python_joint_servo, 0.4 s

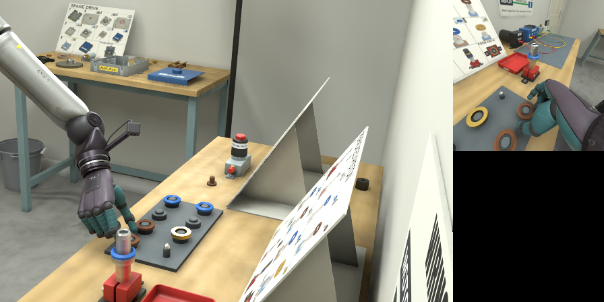R joints -34 51 -52 110 -14 41 154, 450 -208 33, 33 -40 -86, -76 -65 1, 36, tips 15 11 125, 15 81 126, 7 43 74, -10 40 66, -21 39 60. Torso joints 663. Base. Camera -58 -939 536, 68 65 -34, 71 -70 8
arm.servo_j([-0.594, 0.899, -0.904, 1.924, -0.241, 0.709, 2.683])
arm.gripper.move(0.036)
arm.move_thumb(0.015, 0.011, 0.125)
arm.move_index(0.015, 0.081, 0.126)
arm.move_middle(0.007, 0.043, 0.074)
arm.move_ring(-0.010, 0.040, 0.066)
arm.move_little(-0.021, 0.039, 0.060)
torso.move(0.663)
base.move(0.000, 0.000, 0.000)

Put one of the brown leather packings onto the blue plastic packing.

arm.servo_j([-0.591, 0.908, -0.899, 1.924, -0.237, 0.701, 2.686])
arm.gripper.move(0.028)
arm.move_thumb(0.015, 0.016, 0.125)
arm.move_index(0.015, 0.073, 0.126)
